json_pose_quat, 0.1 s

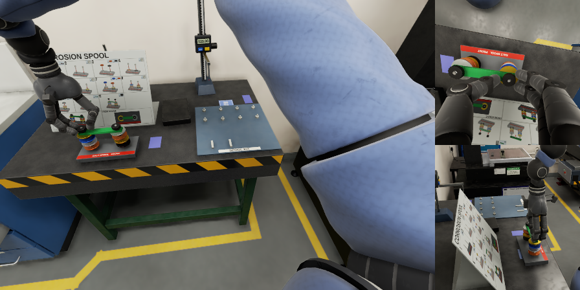R 780 193 127, 0 0 -100, 16 99 0, 29, tips 0 -26 176, 15 25 178, -15 25 178. Base. Camera 133 -33 530, 67 -27 -69, -38 -93 0
{"arm": {"position": [0.780, 0.193, 0.127], "rotation": [0.002, -0.081, -0.997, 0.000], "gripper": 0.029, "thumb": [0.000, -0.026, 0.176], "index": [0.015, 0.025, 0.178], "middle": [-0.015, 0.025, 0.178]}, "base": [0.000, 0.000, 0.000]}

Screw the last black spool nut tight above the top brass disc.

{"arm": {"position": [0.782, 0.193, 0.127], "rotation": [0.001, 0.154, -0.988, -0.004], "gripper": 0.028}}
